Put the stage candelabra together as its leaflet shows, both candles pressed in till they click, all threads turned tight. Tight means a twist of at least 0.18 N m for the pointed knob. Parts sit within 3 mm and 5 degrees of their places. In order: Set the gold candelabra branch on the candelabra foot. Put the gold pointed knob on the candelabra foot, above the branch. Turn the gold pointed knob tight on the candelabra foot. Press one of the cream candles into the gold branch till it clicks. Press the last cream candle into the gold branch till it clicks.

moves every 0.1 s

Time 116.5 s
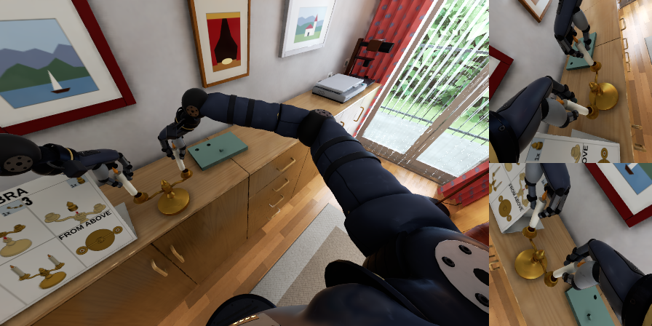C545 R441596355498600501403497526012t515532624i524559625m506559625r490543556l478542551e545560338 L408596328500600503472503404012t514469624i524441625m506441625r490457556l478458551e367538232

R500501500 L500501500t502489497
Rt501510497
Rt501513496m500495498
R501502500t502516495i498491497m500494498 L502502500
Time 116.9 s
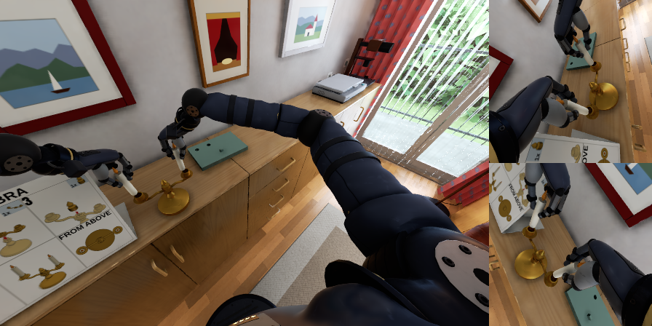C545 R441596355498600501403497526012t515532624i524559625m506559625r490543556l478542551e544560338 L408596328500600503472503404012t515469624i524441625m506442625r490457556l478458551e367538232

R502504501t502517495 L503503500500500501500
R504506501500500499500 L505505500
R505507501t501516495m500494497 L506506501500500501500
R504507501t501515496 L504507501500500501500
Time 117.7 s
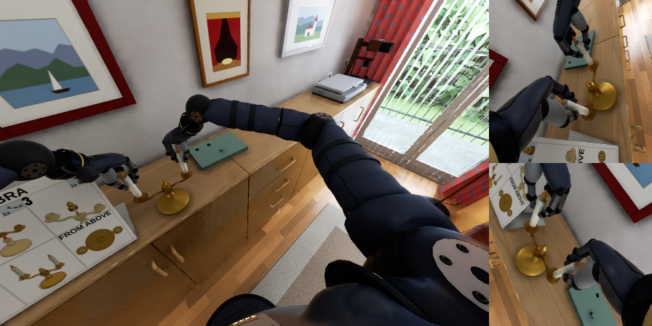C545 R443601355499600501403498526012t515532624i523559625m506559625r490543556l478542551e546563338 L410601328499600503472502404012t515469624i524441625m506442625r490457556l478458551e367539234

Ri499493497
Rt501511497
Rt501513496
Rt502515495i498491497m500494497
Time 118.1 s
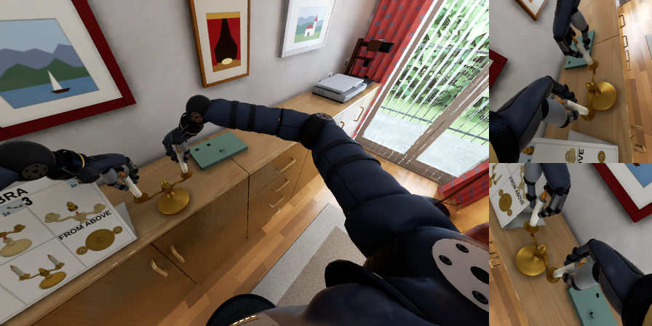C545 R443601355499600501403498526012t515532624i524559625m506559625r490543556l478542551e546563338 L410601328499600503472502404012t515469624i524441625m506442625r490457556l478458551e367539234

Rt502516495
hold
R499501500i498490497 L499501500
hold
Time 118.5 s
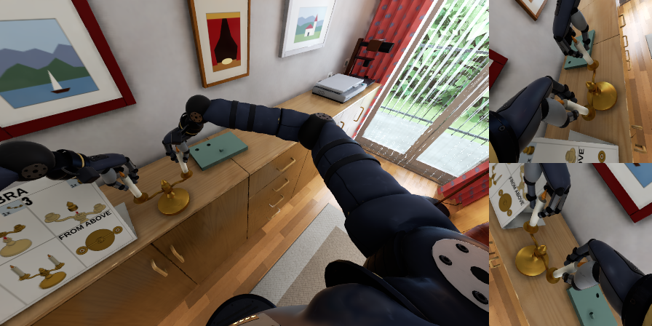C545 R443601355499600501403498526012t515532624i523559625m507559625r490543556l478542551e546563338 L410601328498600503472502404012t515469624i524441625m506442625r490457556l478458551e367539234

hold
hold
R500503500t502523492i498487495m499490496 L500503500t501482494i498509496m500508496
R500505500t503527489i497485494m499488495 L500505500t502475491i498513495m500511494e501496501
R500507500t503528489i497484494 L500507500499500500500
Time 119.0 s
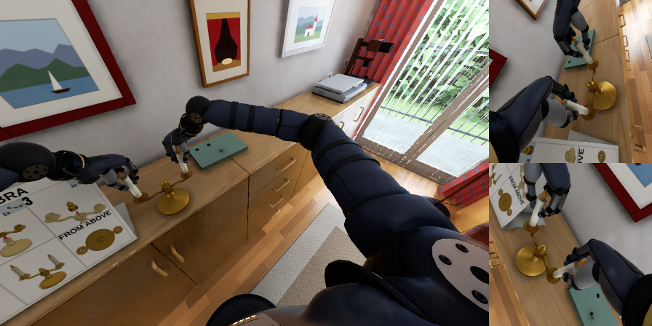C545 R443602355499600501403498526011t515533624i524559625m506559625r490543556l478542551e546563338 L410602328499600503472502404012t515468624i524442625m506442625r490457556l478458551e367539234

R500508500500500499500t503527489 L500507500t503474490i497514495m499512494
R501509500 L500509500
R500509499t503525490i498485494m499489495 L500509500t502481494i497510496m499509496r500500499
R500511499t503524491i498486494 L500511500t502483494
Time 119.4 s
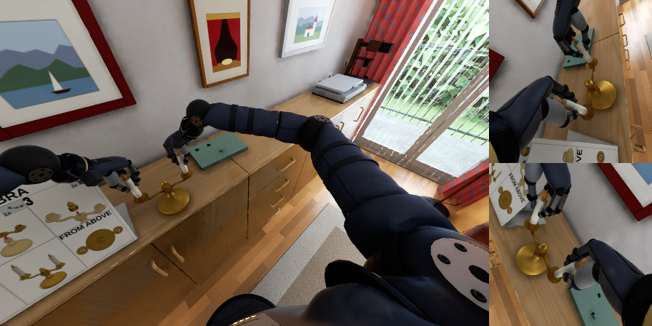C545 R442604356499600501403499526011t515533624i524559625m506559625r490543556l478542551e545564339 L410604329499600503472502404011t515468624i524442625m506442625r490457556l478458551e367540235

R500514501t503523491m500490495 L499514500t502481493i498511496m500510496
R500516502t503522492m500490496 L499516501t503478492i498512495
R500517502m500491496 L498517501t503475491i498513495m500511495
R499516501t503524490i497489496m499490495 Lt504472489m499513494
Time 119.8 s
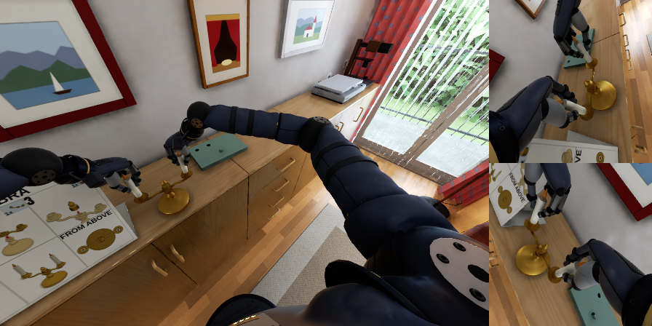C545 R442605356498600502403498526011t515533624i524558625m506559624r490543556l478542551e545565339 L410605329498600504472503404011t514469624i524443624m506443624r490457556l478458551e366540236

Lt504471488i497513495
R500516500498501498500t503526490i497488496m499489495 L497516502498502499500
R501516500499503499500t504529488i497486495m499487495 L496516503498504499500t504472489
R501516500499503499500t504531487i497485494m500486494
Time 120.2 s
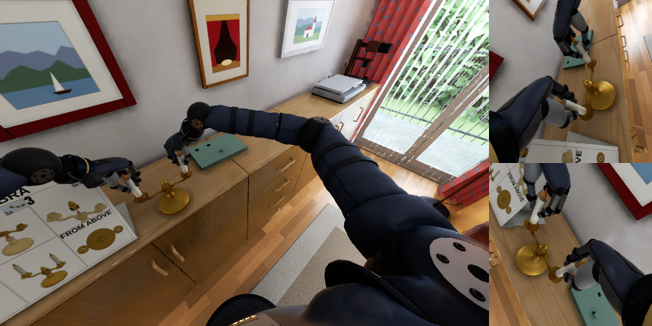C545 R442605356498600502404497528010t514534623i524558625m505560624r490543556l478542551e545565340 L410605330499600504469503405010t514468624i523443625m504443624r490457556l478458551e366541237

L496515503
R499514501t505529488 L497513503
R499511500498499497500 L497511503498499500500
R499507501498498498500t504527489i497486495m499486494 L497507502
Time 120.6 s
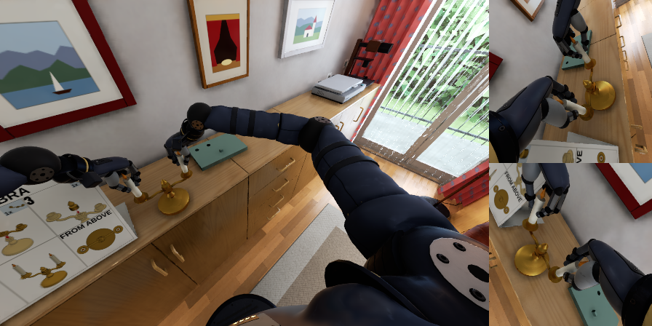C545 R442605356498600502404497529010t514534623i524559625m507560625r490543556l478542551e545565339 L410605329499600503469503405010t515468624i523443625m504444624r490457556l478458551e366541236

R499503501 L498503501499499500500
R499500501499498499500t504526490i497487495m499487494 L498500501t503473490m501511495
R499499501t504525490 L498499501500499500500t503474490i498513495
R499498501t503524491m499488495 L498499501500499500500
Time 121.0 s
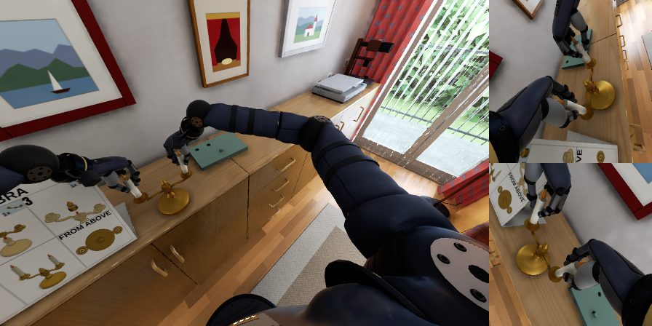C545 R443604355499600501404499527011t514534624i524559625m506560625r490543556l478542551e546565338 L410604328499600502470502405011t515468624i523442625m506443625r490457556l478458551e367540235

Ri498488495 L499499501t502476491i498512495
Rt503524491 Lt502477492i498511496m500511495
Lt502478492
Rt503523491i498489496m500490496 Lm499510495
Rt502523491 Lt501479493i497510497
Rt502517494i498492497m500493497 Lt501484495i498507497m499508496
Rt500506499i499497499m500497499 Lt501495499i500503499m501502499
Rt500499500i500501500m500501500 Lt500501500i501499500m501499500
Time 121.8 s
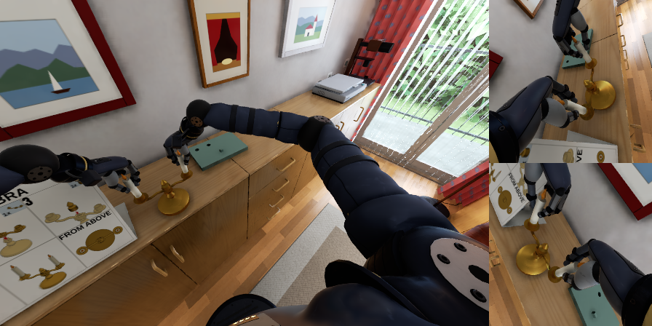C545 R443604355499600501404499527013t515532625i525559625m506560625r490543556l478542551e546564338 L410604328499600502470501405013t516470624i525442625m506442625r490457556l478458551e367540235

Rt500498500i500502500m500502500 Lt500502500i500498500m501498500
Rt500498500i500503500m500503500 Lt500503500i500497500m500497500
Rt500497500i500504500m500504500 Lt500503500i500496500m500496500
Rt500489499i500512500m500512500r500498504l500499501 Lt500510500i500488500m500486500r500502504l501502503
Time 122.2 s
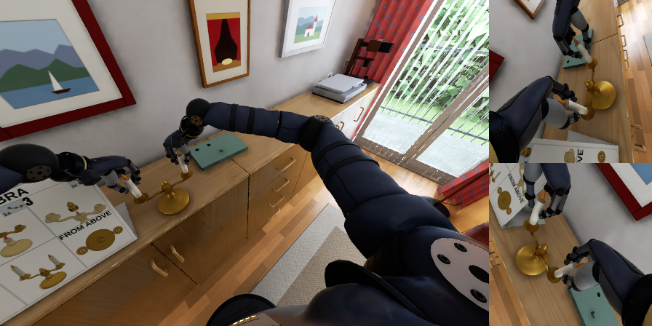C545 R443603355499600501404499527020t514528625i525563625m506564625r490543556l478542551e546564338 L410603328499600502470502404021t516474625i525437625m507438625r490457556l478458551e367540235

Rt500488500i499514500m500513500r500499503l500498505 Lt500510500i499485500m500484500r500501504l500501503
Rr500498507l500499504 Lt499508500m500488500r500502507l501502506
Rm500505500r500500504l500499503 Ll500500504
Rr500500504l500500502 Lr500500503
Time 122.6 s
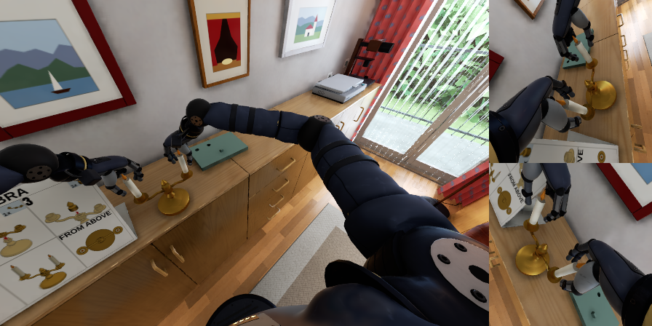C545 R443604355499600501404499527044t514517625i524576625m506576625r490541563l478540556e546564338 L410603328499600502470502404044t515483625i524424625m507424625r490460563l478460557e367540235

Rr500500502 Lr500500502l500500502
Rr500500502l501500502 Lr500500502
hold
Rr500499502l500500502 Lr500500502l501500501
Rl500500502
R500500500 L500500500l501501501
R500493500 L500492500
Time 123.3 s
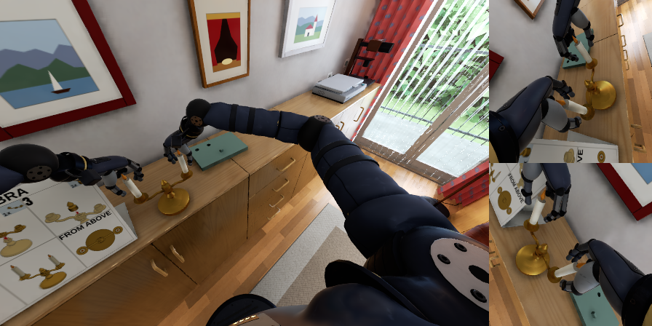C545 R443604355499600501404499527044t514517625i524576625m506576625r490540566l478540559e546564338 L410603328499600502470502404045t515483625i524423625m507424625r490459566l479461559e367540235

R500483500e500486501 L500482500
R500471499 L500472499
R501464499 L500465499e503484495
R502461498 L501461497e503482493
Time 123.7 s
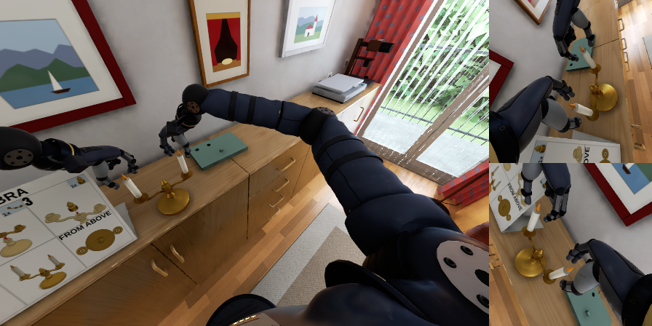C545 R443592355499600501404499527044t514517625i524576625m506576625r490540566l478540560e545558339 L410592328499600502471502404045t515483625i524423625m507424625r490460566l479461560e368536233

R507462497 L501462493
R522469491 L499469476
R539478484 L497477458
R548481480 L497482448
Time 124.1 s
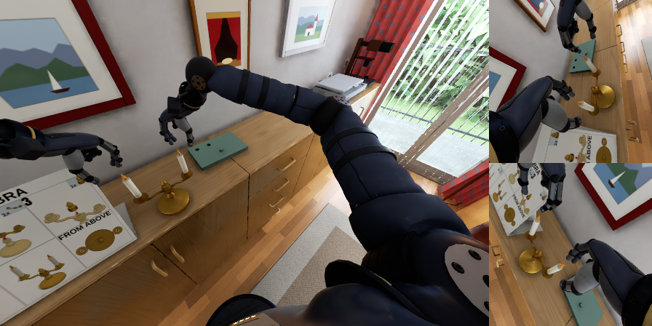C545 R452578351499600501404499527044t514517625i524576625m506576625r490540566l478540560e553552338 L409578318499600502471502404045t515483625i524423625m507424625r490460566l479461560e367533222

R547483479e542491495 L498484449
R536488484e534490494 L498489461
R523494491e522493495 L498494475
R511499497e508499498 L498499489
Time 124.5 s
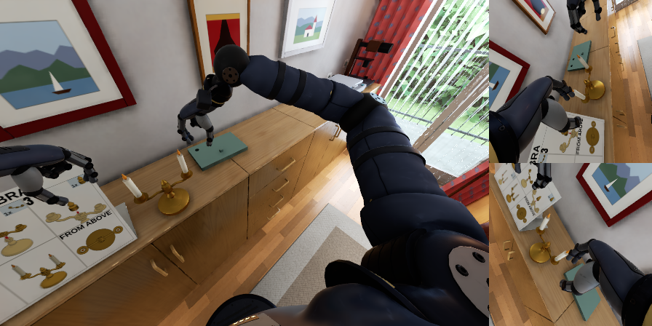C545 R467572345499600502404498527044t514517625i524576625m506576625r490540566l478540560e567549337 L408572302499600503471502404045t515483625i524423625m507424625r490460566l479461560e364538208

Re502498499
Le501496501
hold
L501500499
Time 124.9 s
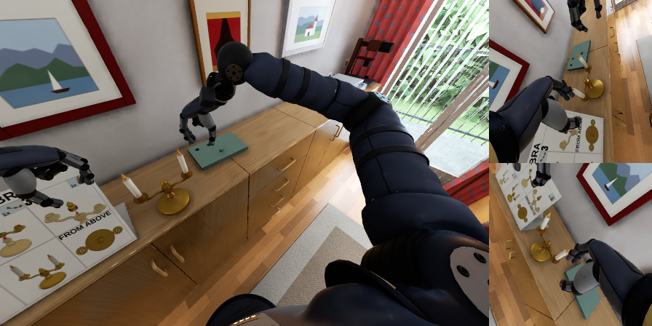C545 R468572345499600501404499527044t514517625i524576625m506576625r490540566l478540560e569549336 L408572301499600502470502404045t515483625i524423625m507424625r490460566l479461560e365537206

hold
hold
hold
hold
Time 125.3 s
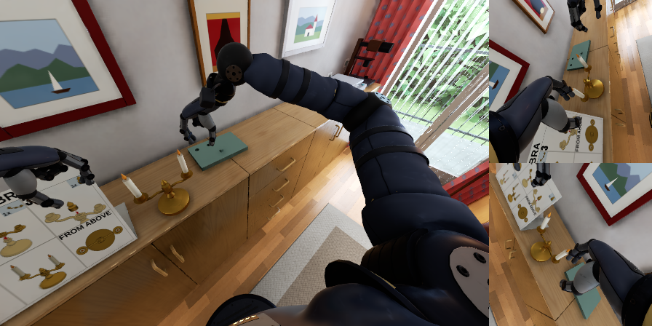C545 R468572345499600501404499527044t514517625i524576625m506576625r490540566l478540560e569549336 L408572301499600502470502404045t515483625i524423625m507424625r490460566l479461560e365537206

hold
hold
hold
hold
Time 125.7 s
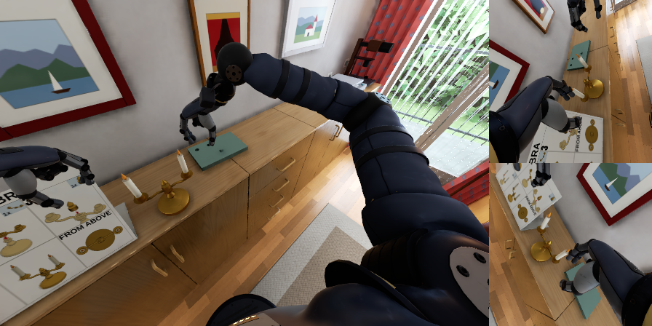C545 R468572345499600501404499527044t514517625i524576625m506576625r490540566l478540560e568549336 L408572301499600502470502404045t515483625i524423625m507424625r490460566l479461560e365537207

hold
hold
hold
hold
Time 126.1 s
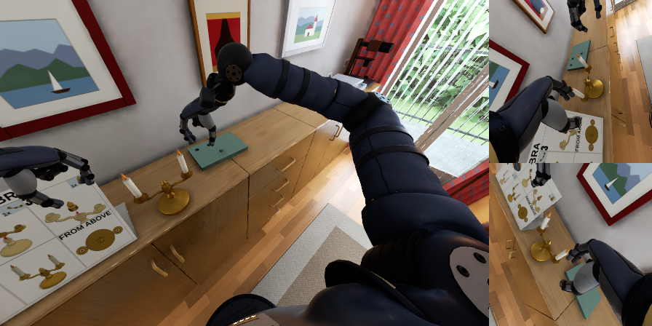C545 R468572345499600501404499527044t514517625i524576625m506576625r490540566l478540560e569549336 L408572301499600502470502404045t515483625i524423625m507424625r490460566l479461560e365537207

hold
hold
hold
hold
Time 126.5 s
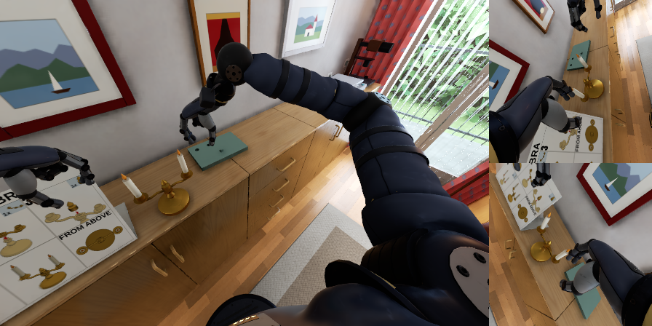C545 R468572345499600501404499527044t514517625i524576625m506576625r490540566l478540560e568549336 L408572301499600502470502404045t515483625i524423625m507424625r490460566l479461560e365537207

done
